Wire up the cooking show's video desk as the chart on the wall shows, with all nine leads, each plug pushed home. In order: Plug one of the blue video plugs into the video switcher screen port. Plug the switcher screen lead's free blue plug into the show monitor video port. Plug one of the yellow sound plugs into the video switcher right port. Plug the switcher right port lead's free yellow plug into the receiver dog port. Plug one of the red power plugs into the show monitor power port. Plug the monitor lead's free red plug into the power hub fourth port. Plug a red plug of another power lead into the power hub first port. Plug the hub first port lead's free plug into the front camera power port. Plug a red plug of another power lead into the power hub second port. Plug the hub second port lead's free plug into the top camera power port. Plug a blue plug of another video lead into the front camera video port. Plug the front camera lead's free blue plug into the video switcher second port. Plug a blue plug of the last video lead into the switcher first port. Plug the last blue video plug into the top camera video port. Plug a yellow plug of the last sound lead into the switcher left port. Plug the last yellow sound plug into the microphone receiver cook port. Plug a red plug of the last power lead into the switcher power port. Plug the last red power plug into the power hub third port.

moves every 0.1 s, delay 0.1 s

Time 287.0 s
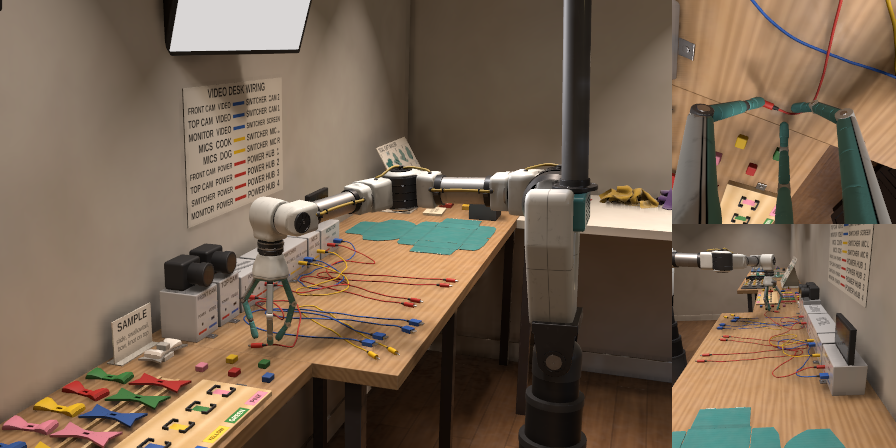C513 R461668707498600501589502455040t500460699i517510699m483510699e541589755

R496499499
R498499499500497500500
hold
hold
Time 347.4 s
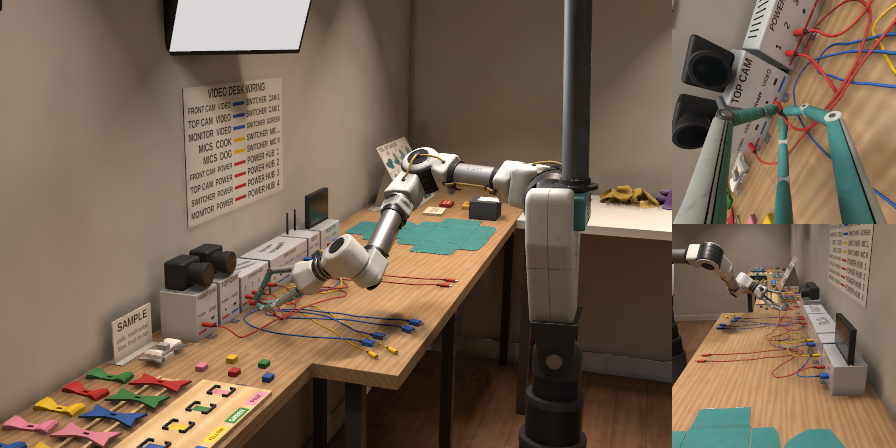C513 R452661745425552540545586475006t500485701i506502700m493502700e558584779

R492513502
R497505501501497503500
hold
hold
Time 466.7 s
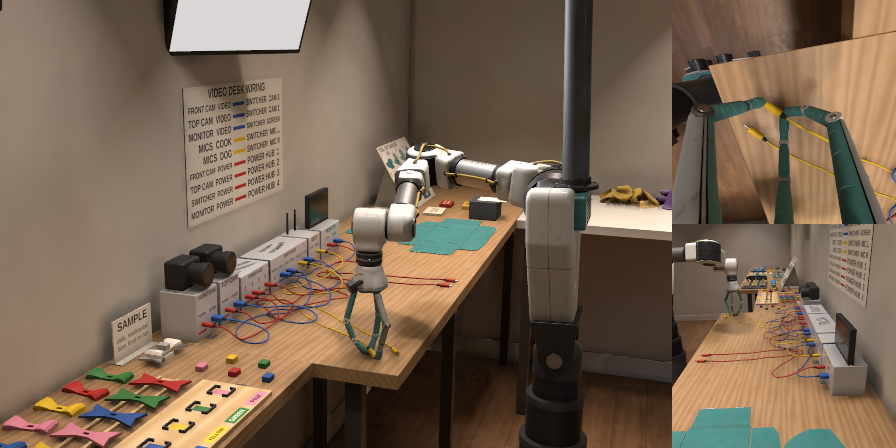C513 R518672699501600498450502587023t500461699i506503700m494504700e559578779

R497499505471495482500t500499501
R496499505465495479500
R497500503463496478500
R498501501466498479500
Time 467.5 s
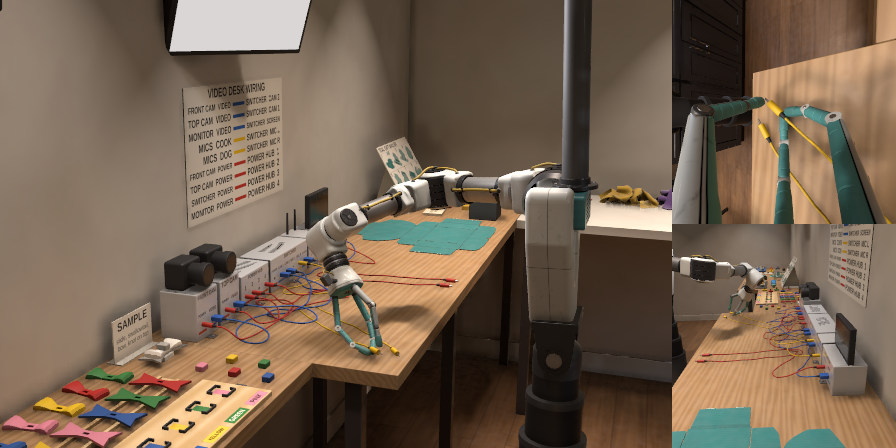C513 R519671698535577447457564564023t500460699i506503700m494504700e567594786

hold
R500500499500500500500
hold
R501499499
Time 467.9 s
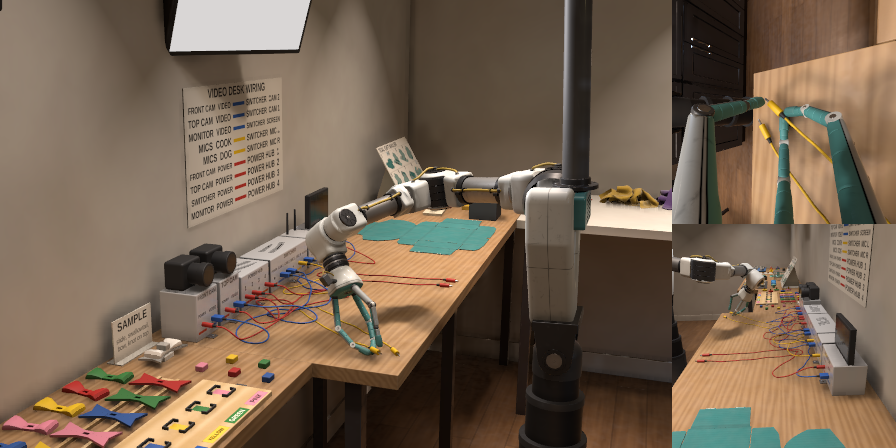C513 R519672698536577446457564564023t500460699i506503700m494504700e567595786

Rt500505501
hold
Rt500505501
Rt500506501
Rt500507500
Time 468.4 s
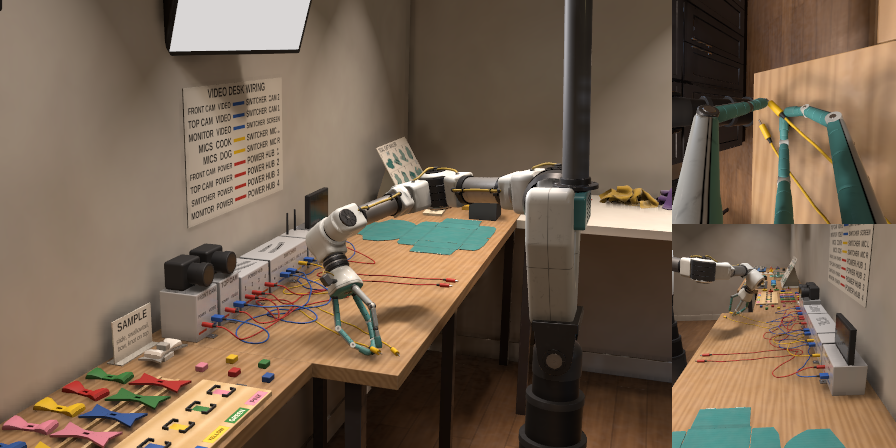C513 R519672698536577446457564564020t500465701i506503700m494504700e567595786

Rt500508500
Rt500508500
Rt500508500
Rt500508499
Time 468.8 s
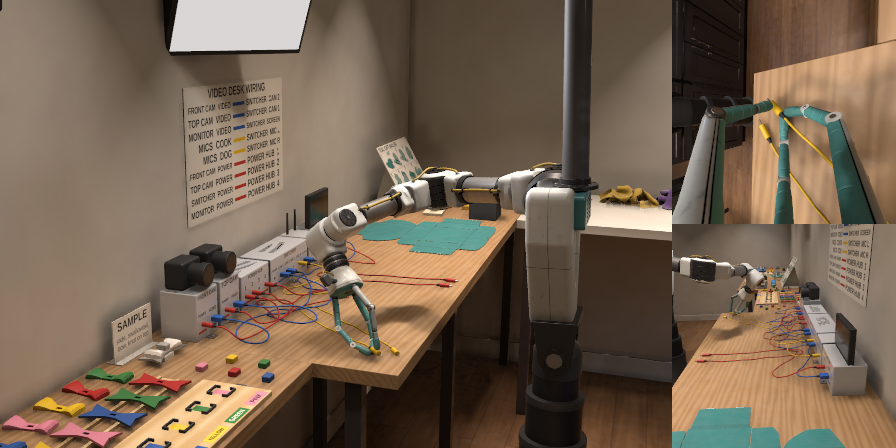C513 R519672698536577446457564564013t500475701i506503700m494504700e567595786

Rt500509498
Rt500510497i499498499m502498499
Rt500510498m502497499
Rt500509498i499496498m503495498
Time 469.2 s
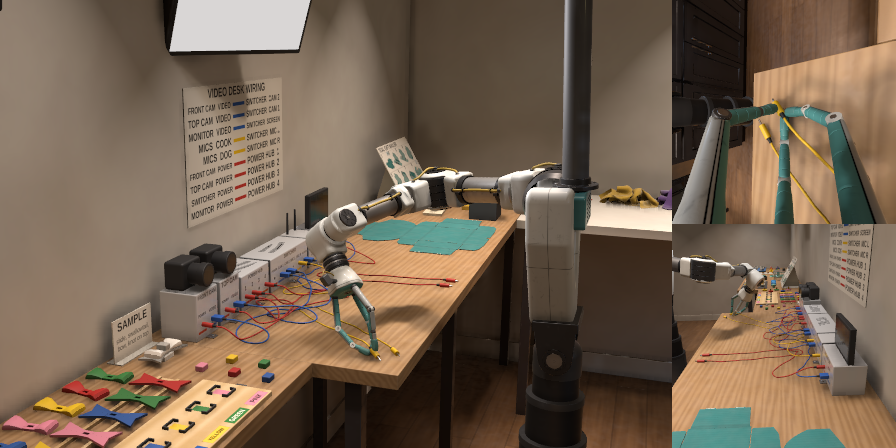C513 R519672698536577446457564564009t500483700i506505700m494505700e567595786

Ri498494498m503494497
Ri497492498m503492497
hold
R500497499500499500500
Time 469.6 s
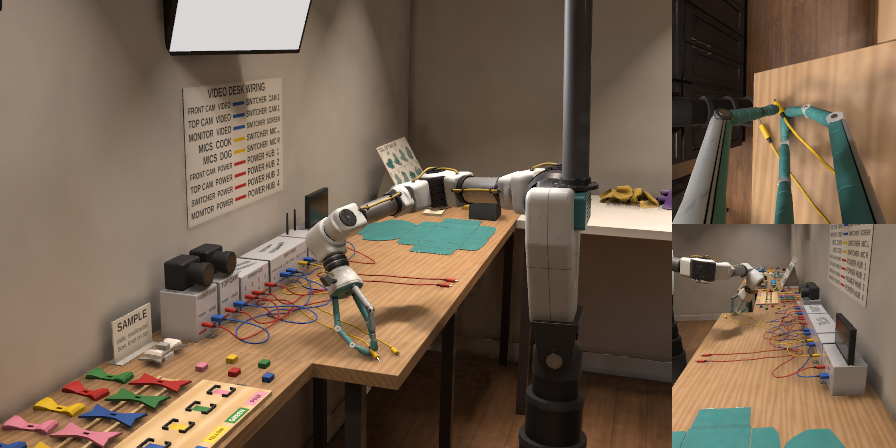C513 R519672698536577446457564564007t500485700i506504699m494504699e567595786

R500487500501497501500e497491499
R498476505502490502500e492484496
R495464517505474505500e480475486
R492458531507457507500e469472475
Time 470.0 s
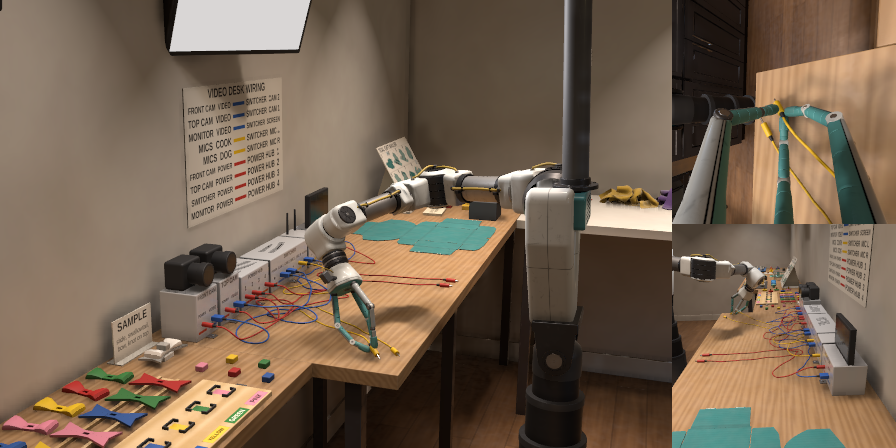C513 R519669698537577448455564562007t500484700i506504700m494503699e567592786

R489461544507444508500e468473471
R488469553505438508500e473473473
R489477563503436507500e478462476
R489483570502435505500e486446479
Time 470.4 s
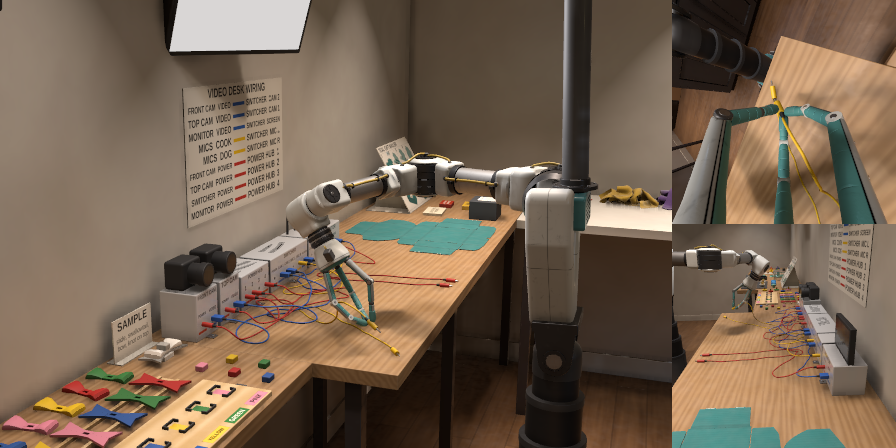C513 R517657713550584477423555533007t500484700i506503700m494503699e557584778

R490487576502435503500e494441484
R490490581502436500500e503448491
R491493584502437498500e512467504
R491495585503439497500e520482516
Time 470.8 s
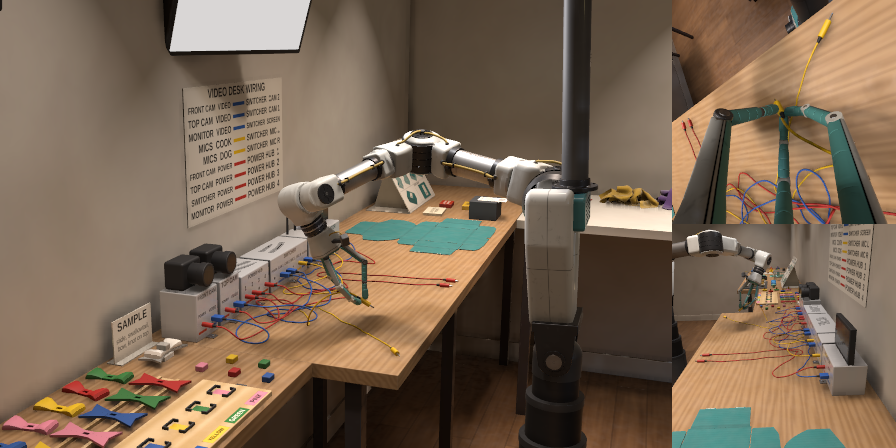C513 R513653739548586515418550474007t500484700i506503700m494503699e555566773

R492497585504440496500e528492526
R493498585505440496500e536496533
R493500585507441496500e544503539
R492501585509441497500e556506545
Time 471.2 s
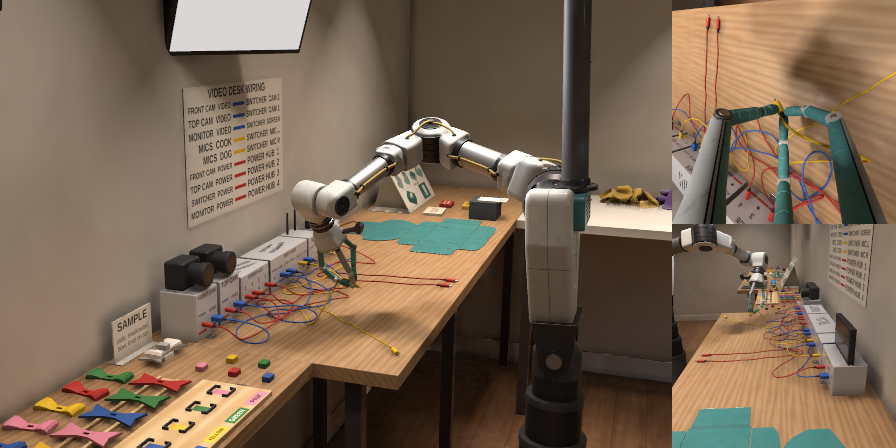C513 R508652769530584545453554430007t500484700i506503700m494503699e563561780

R492503586511441499500e567518549
R491505586512441501500e583535554
R491508586515440503500e598551552
R490510585516441506500e610559544
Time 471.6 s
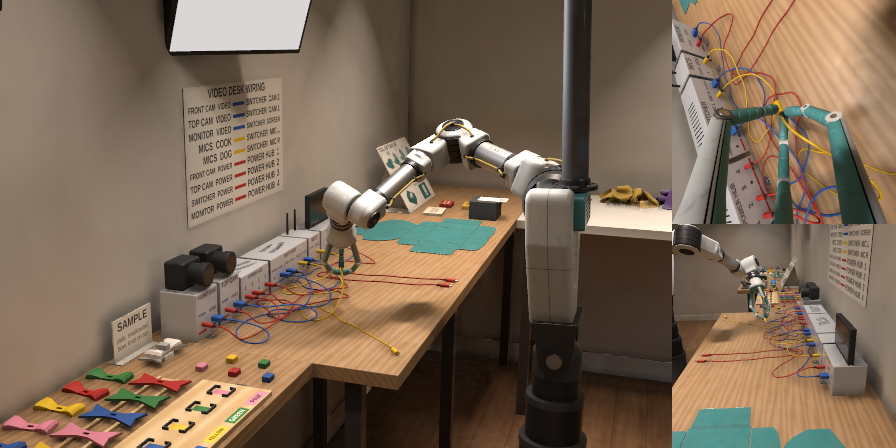C513 R503653799495578562505562422007t500484700i506503700m494503699e583566795

R489511581518444510500e611560531
R488511576518447512500e602555517
R490512566517454514500e581542507
R490514555514462514500e557530501
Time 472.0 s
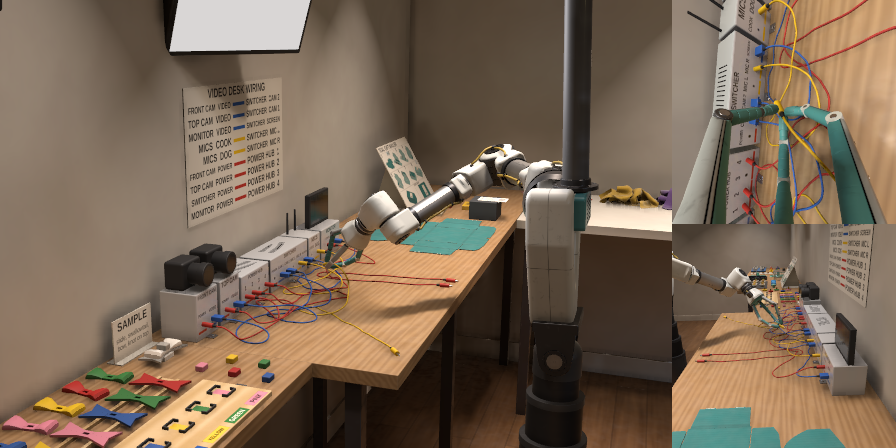C513 R495657825450566557541575448007t500484700i506503700m494503699e616584807

R489515544511468514500
R488518535508473513500
R489522525506480510500
R493525517504487507500
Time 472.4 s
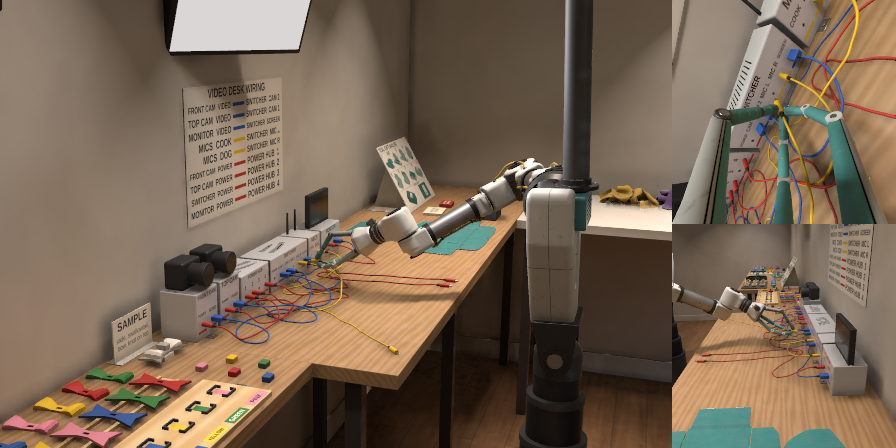C513 R489660841422548540543588477007t500484700i506503700m494503699e630593807

R497519509
hold
hold
hold
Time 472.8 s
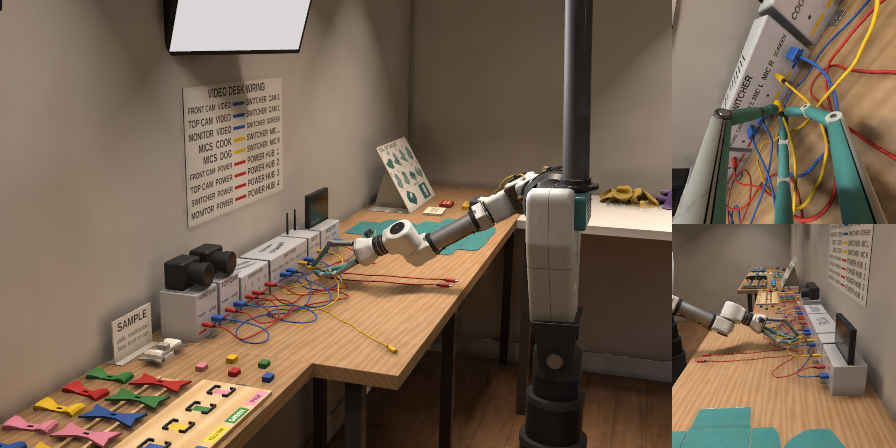C513 R487667845416542533540591485007t500484700i506503700m494503699e630601806

hold
R493495499500496501500
R488494501500493502500
R485494502501492502500
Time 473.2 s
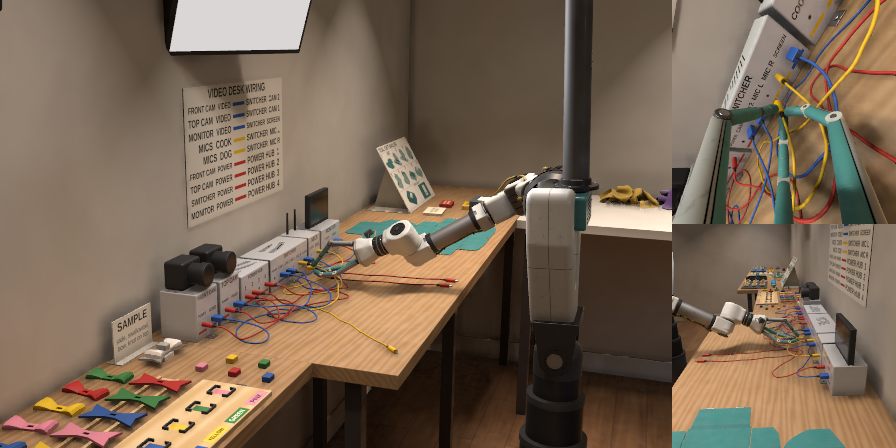C513 R486666845415542532539591485007t500484700i506503700m494503699e630602806

R488496503501493501500
R493496503501495501500
R496496501
hold
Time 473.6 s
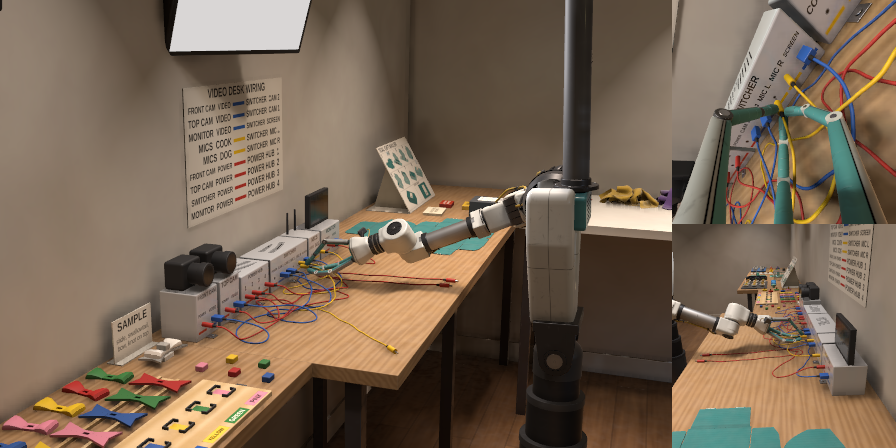C513 R481666846412540525539592489007t500484700i506503700m494503699e629611804

R498496498500499501500
R499497498
hold
hold
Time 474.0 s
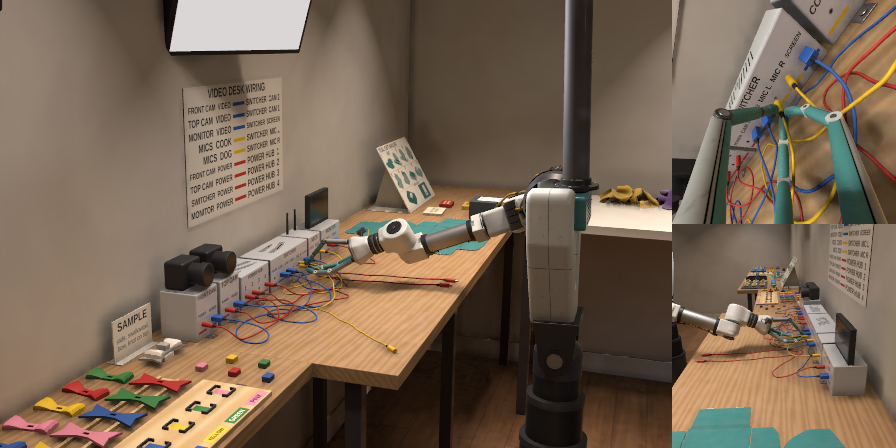C513 R481665847411540523538592490007t500484700i506503700m494503699e629614803

hold
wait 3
R499496497
R499495497
R499495497
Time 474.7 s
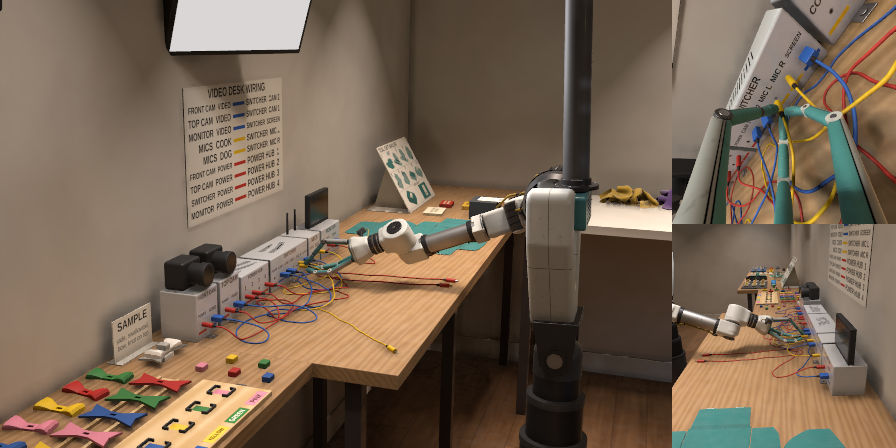C513 R481665846411539523538592490007t500484700i506503700m494503699e629614803

hold
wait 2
R499499498
R498500498
R497501498
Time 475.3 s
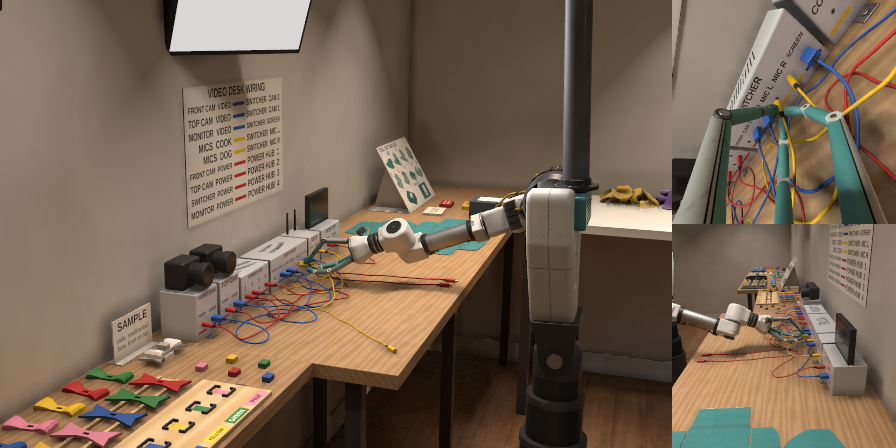C513 R481665846411539523538592490007t500484700i506503700m494503699e629614803

R496501498
R496500498
R496500498
R497498499
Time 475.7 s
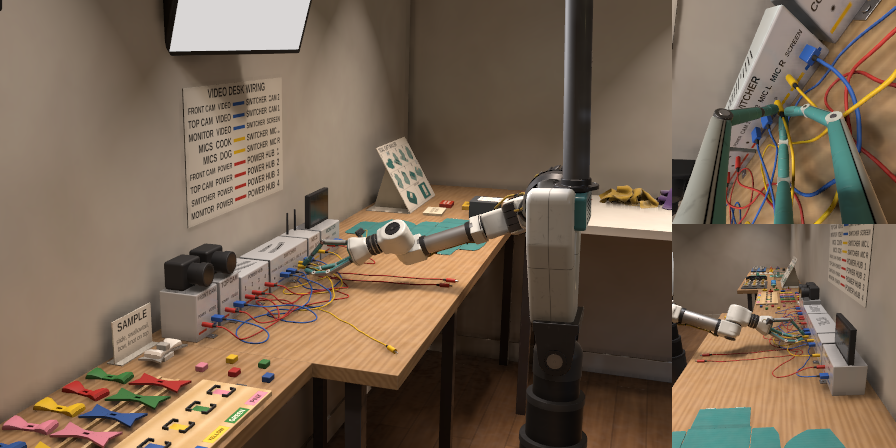C513 R480666847411539523538592490007t500484700i506503700m494503699e627615803

R498497499
R499495500
R499495500
R499496500
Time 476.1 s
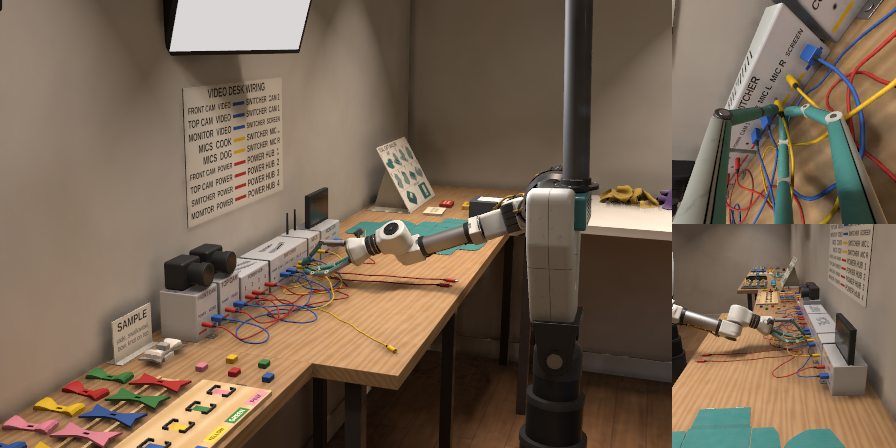C513 R479666847411539523538592490007t500484700i506503700m494503699e627616803

hold
R500497499
hold
hold
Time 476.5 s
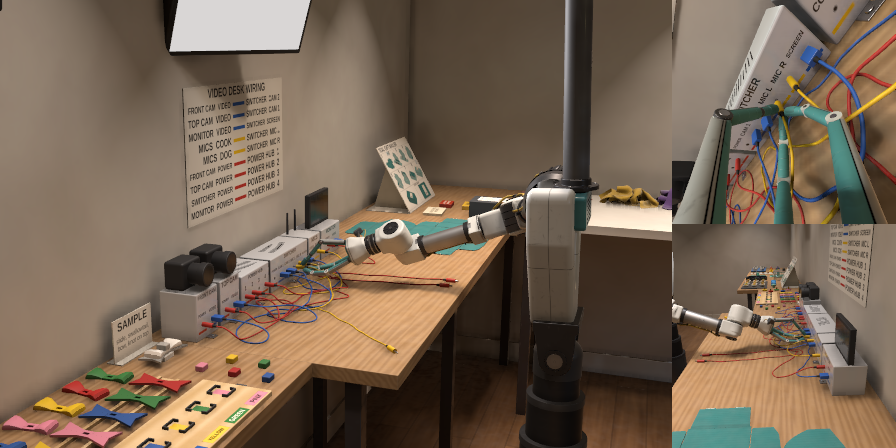C513 R479666847411539523538592490007t500484700i506503700m494503699e626616803

hold
hold
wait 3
R499497499i498500500m501501501
R498498500m502502502
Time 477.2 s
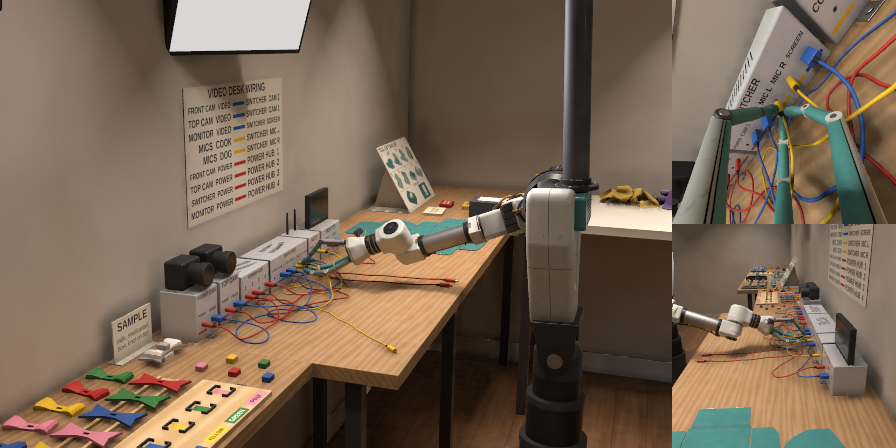C513 R479666847411539523538592490007t500484700i506503700m494503699e626616803

R498498500i497499500
R499498500i496494498m504497500
R499496499i496491497m504493498
R498496498i496489497m503490497
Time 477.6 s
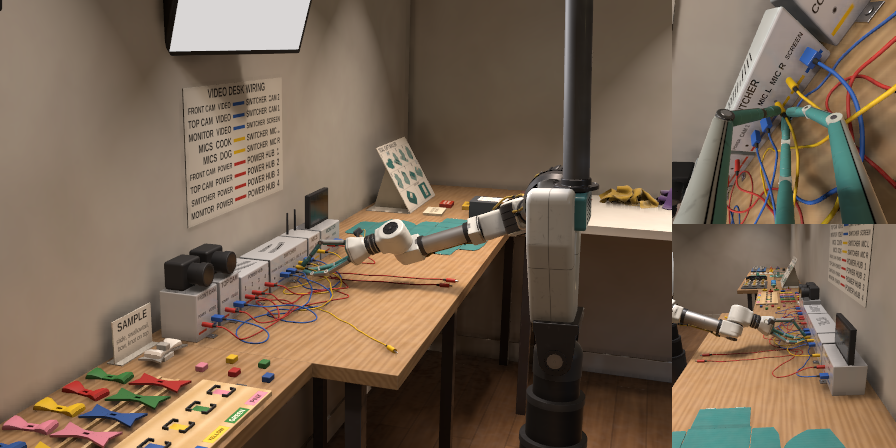C513 R478666848411540523538592490008t500488699i506507701m494507701e626616802

hold
R497497497
R497498498i498499498m500498498
R497498499i497499497m499498498
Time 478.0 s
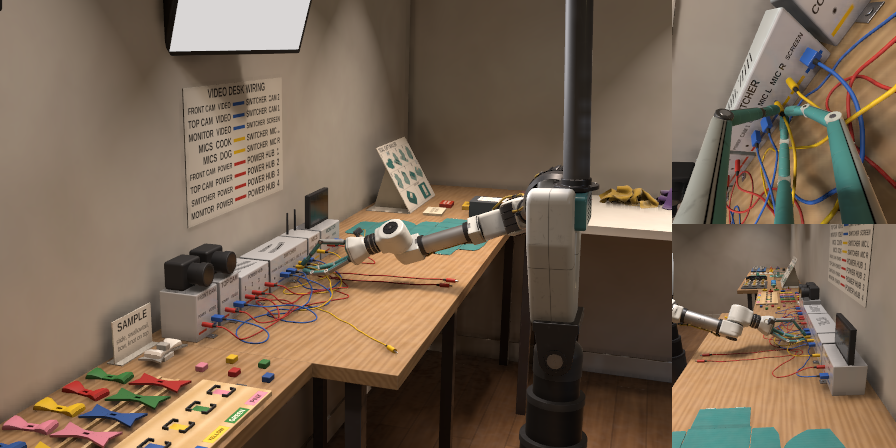C513 R478666848411540523538592490006t500486700i507503700m494504700e626616802

Ri496498497m499497498
Ri496495498m501494498
R498497498i496492499m503491499
Ri498491500
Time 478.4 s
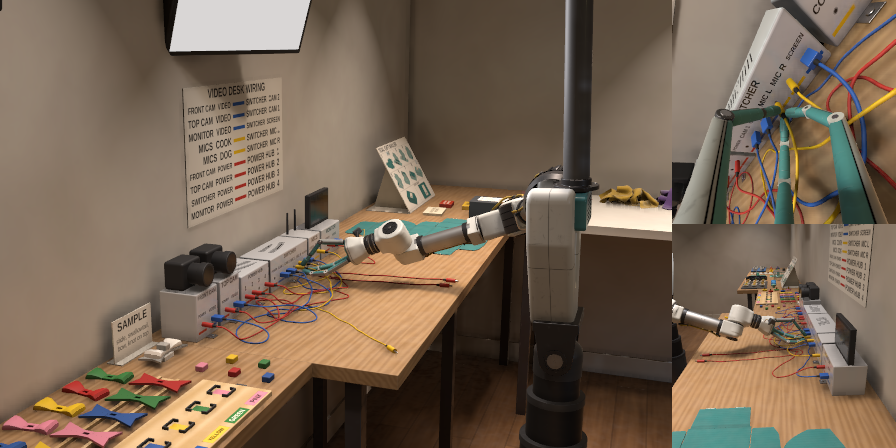C513 R478666848411539523538592490007t500488699i505506699m492506699e625616802

hold
hold
hold
Rt500495499i504503499m495503499
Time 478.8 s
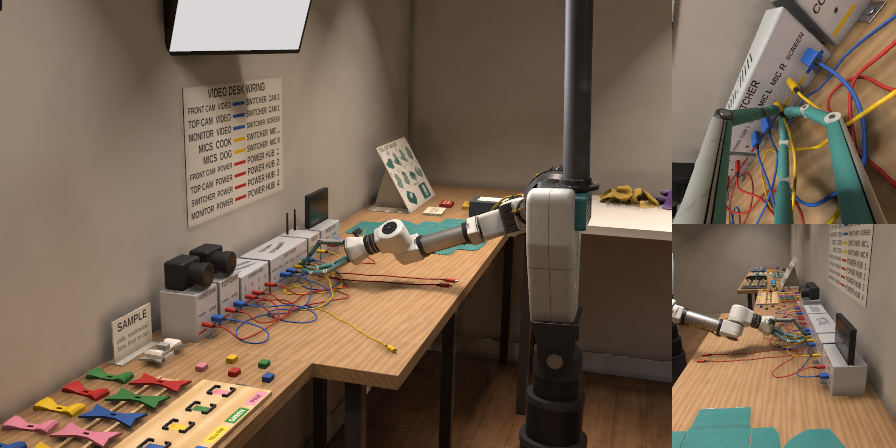C513 R478666848411539523538592490007t500486699i506504700m492503700e625616802

Rt500496499m496503499
Rt500496499m496503499
R500498498t500496500i507504500m493504500
Rt500497501i507503501m495503501
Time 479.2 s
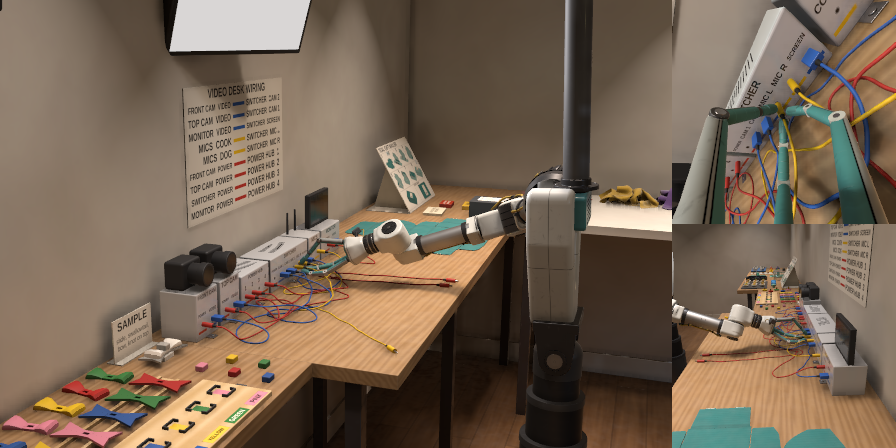C513 R477666848411539523538592490015t500482698i509506699m488506699e625616802

Rt500499501i507503501
hold
Rt500501500m500501500
Ri502501500
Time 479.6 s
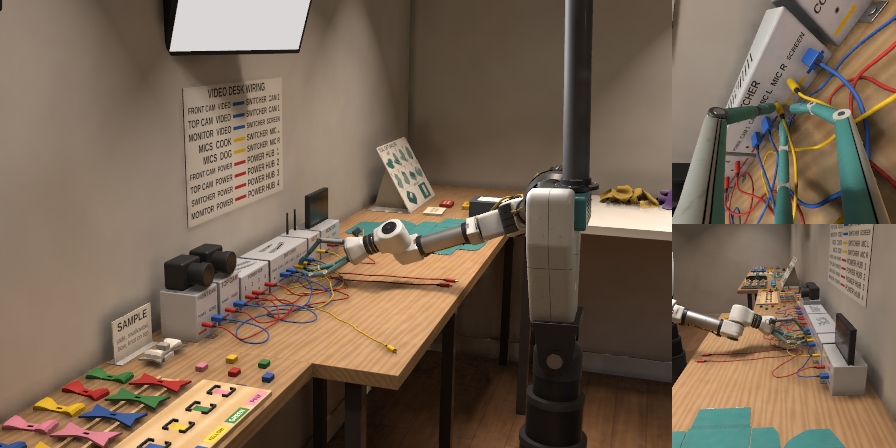C513 R477666848411539523538592490026t500480699i516509700m483510700e625616802

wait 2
R502498494502504506500
R505498490504508512500
R509500490505511515500
R510499495504509511500
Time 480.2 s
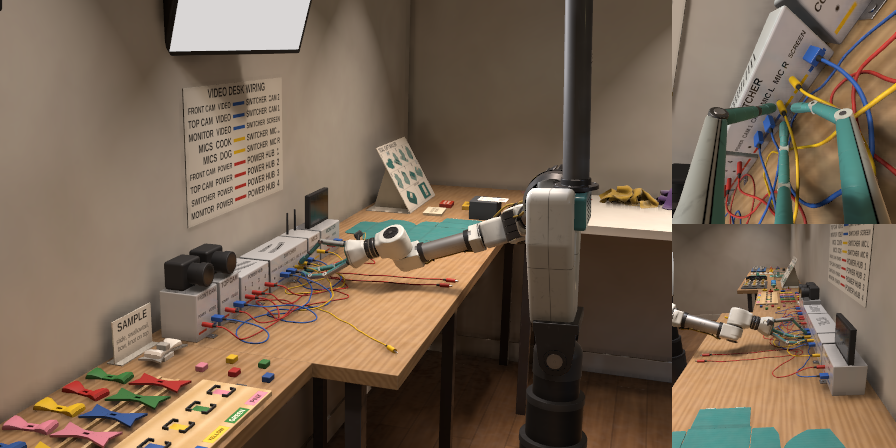C513 R478666846410532528531595490026t500480699i517509700m483510700e627621800

R508498500503506506500
hold
hold
hold
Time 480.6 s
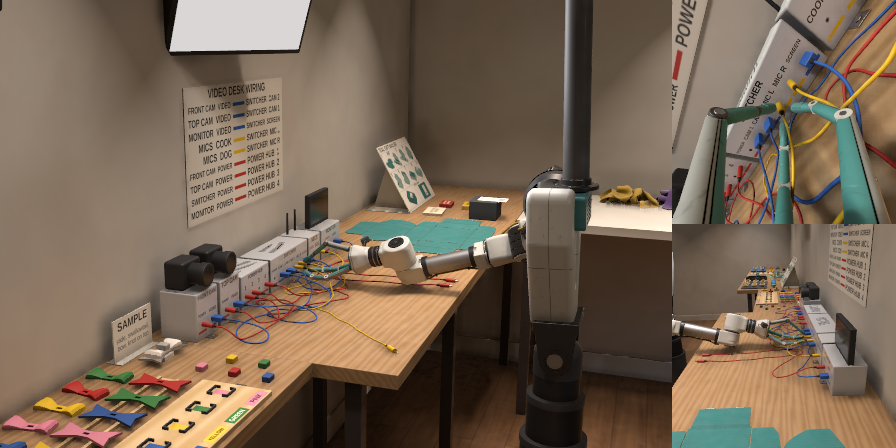C513 R480665847410525535523597491026t500480699i517509700m483510700e630632795

hold
Rt500507500i495497500m505497500
Rt500516499i476487490m524486490
Rt500517498i476487490
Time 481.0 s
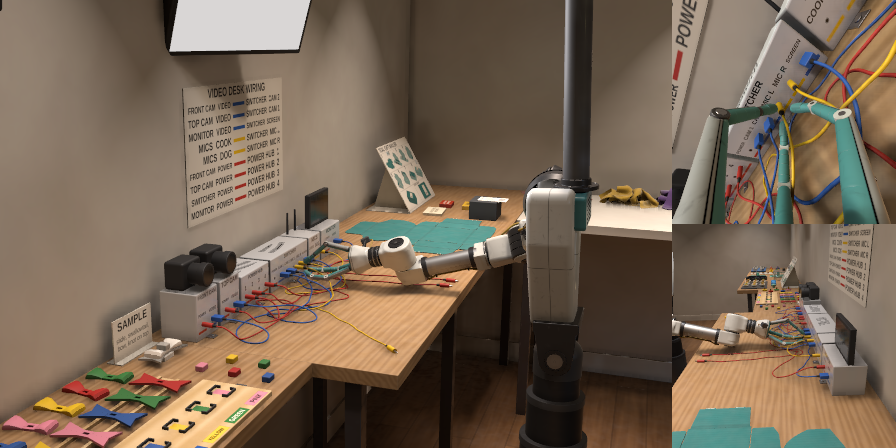C513 R480666847410525535523597491018t500485699i513507699m487508700e630633795

Ri481489490m519489490
Rt500514497i477488488m523488488
Rt500520494i477489488
Rt500522493m519488490
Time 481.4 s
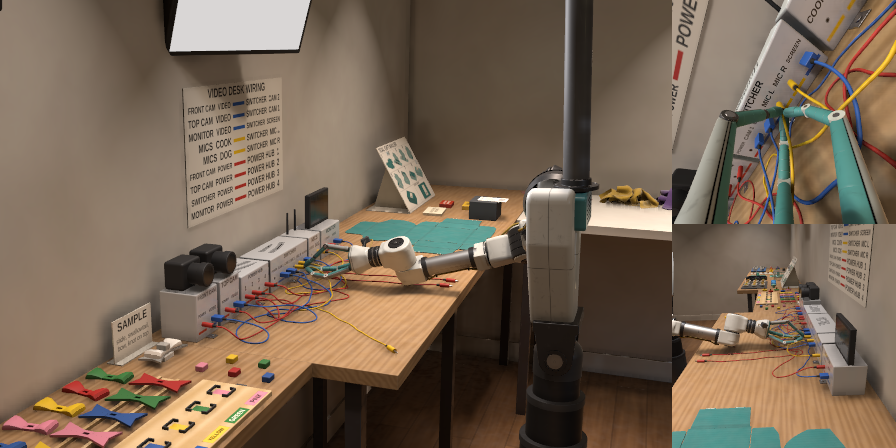C513 R480665847410525535523597491000t500492700i505503696m496503696e630633794

Rt500524491m521487489
Rt500526488i477487487
Rt500527487
hold
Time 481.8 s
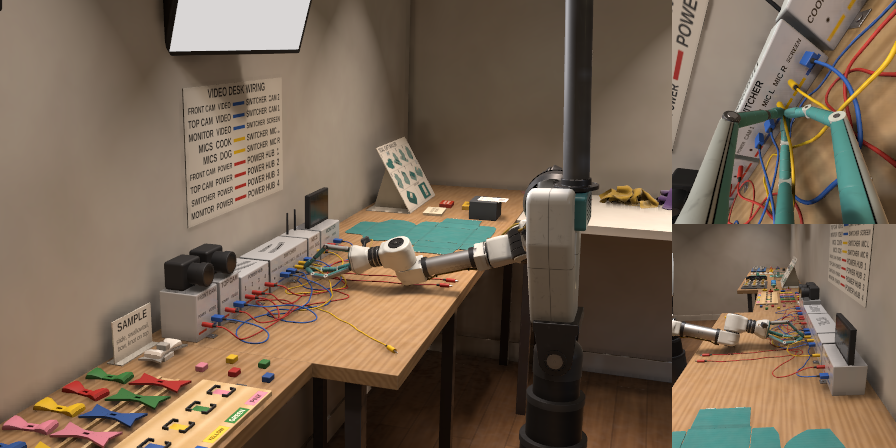C513 R480665847410525535523597491000t500494700i505504696m497505696e630633794

hold
R498498499
R497498499
R495498500t500505497
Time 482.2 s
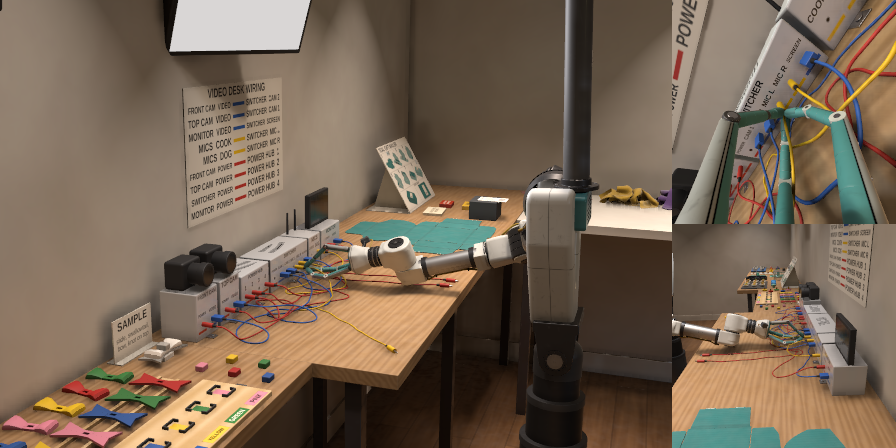C513 R480666847410525535523597491000t500495699i505505696m497505695e630633794

R493498501t500509496
R492497501t500513494
R492497501t500520492i477489488m521488490
Rt500524490
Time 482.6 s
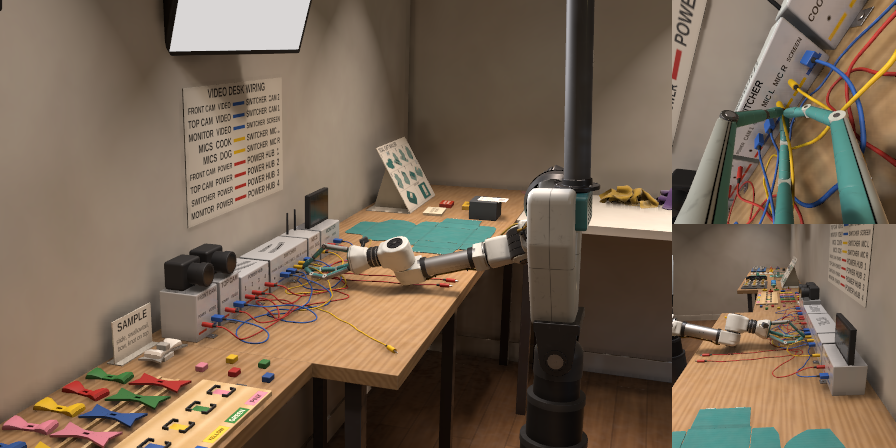C513 R479666847410525535523597491000t500493699i505503696m496503695e629633794

R494497501t500525490
hold
hold
hold
R494497501
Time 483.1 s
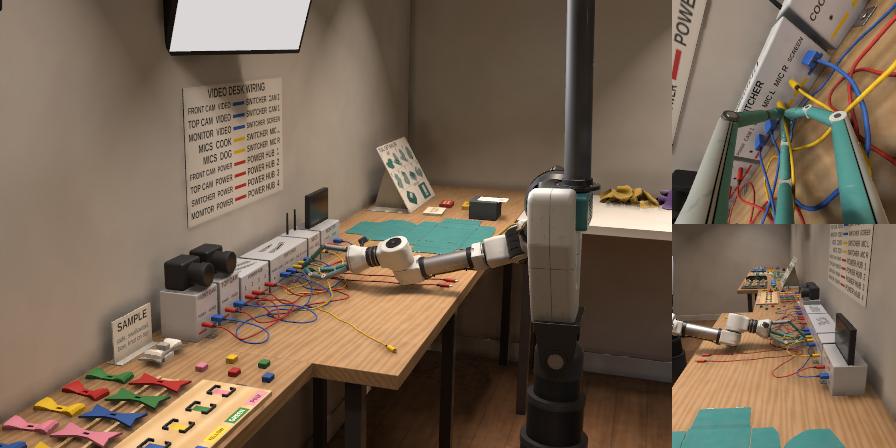C513 R478666847410525535523597491000t500494699i505505695m497505695e628633794

R493497502
R491497502
R490497502
R489497503t500506498
R488497503t500509497
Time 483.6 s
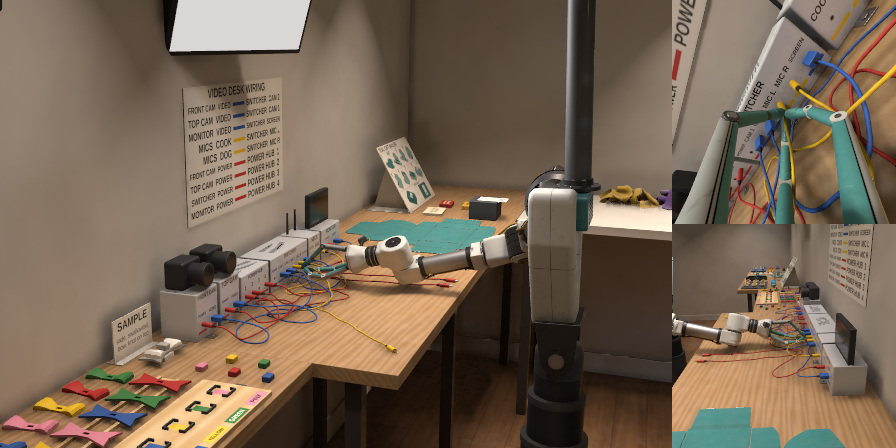C513 R478665847410525535524597491000t500495699i505506695m497506695e627633795

R486497504t500512496
R485496504t500517494
Rt500522492
Rt500524490
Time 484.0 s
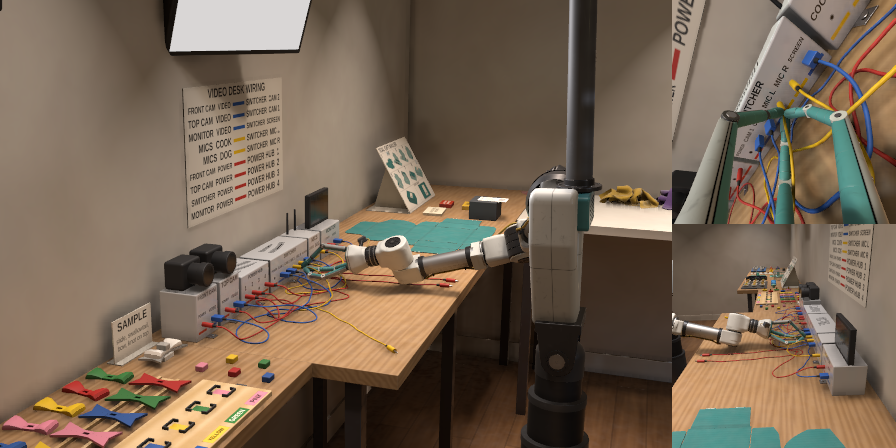C513 R478665847410525534524597491000t500494699i505504695m497505694e627633795

R488497503
R490498503
R493499502
R495499501
